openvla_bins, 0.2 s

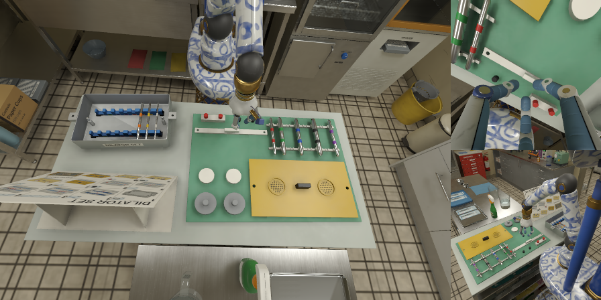R 55 -108 744, -3 41 91, -100 1 -3, 28, tips 0 -22 147, 19 11 146, -19 11 147. Base. Camera 732, 8 -41 -91

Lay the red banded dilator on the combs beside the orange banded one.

166 132 130 128 130 129 50 128 128 128 128 128 128 128 128 128 128 128 128
